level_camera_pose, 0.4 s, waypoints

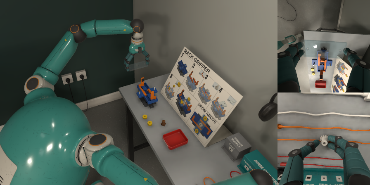R 359 917 346, 0 100 0, -50 0 87, 22, tips 0 -20 145, 12 19 147, -12 19 147. L -11 795 1091, 0 100 0, 91 1 42, 107, tips 0 63 146, 12 -61 147, -12 -61 147. Base. Camera 946, 0 68 74, 100 0 0
R590729337500600500450500587022t500500500i500500500m500500500 L497699523500600500591501542107t500500500i500500500m500500500 B500500500

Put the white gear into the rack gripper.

R590729337500600500450500587011t500506500i500493500m500493500 L497699523500600500591501542092t500486502i500510501m500510501
